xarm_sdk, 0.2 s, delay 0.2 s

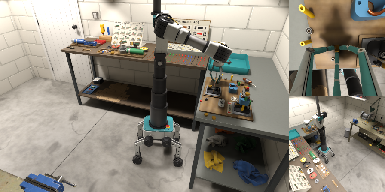R 488 26 869, 9 -3 -100, -74 -67 -4, 18, tips 0 -16 199, 14 9 200, -13 7 199. Base. Camera 22 -1445 1658, -9 83 -54, 100 9 -2
arm.set_servo_cartesian([488.3, 25.7, 869.1, -177.6, -4.7, -47.7])
arm.set_gripper_position(89)
arm.move_thumb(0.0, -16.1, 199.3)
arm.move_index(13.8, 8.6, 200.1)
arm.move_middle(-12.5, 7.3, 199.2)
base.move(0.0, 0.0, 0.0)

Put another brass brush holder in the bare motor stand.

arm.set_servo_cartesian([488.7, 25.6, 868.3, -177.5, -4.8, -47.8])
arm.set_gripper_position(2)
arm.move_thumb(0.0, -7.0, 196.2)
arm.move_index(0.5, 0.4, 194.4)
arm.move_middle(-1.9, 0.8, 195.1)
base.move(0.2, 0.0, 0.0)
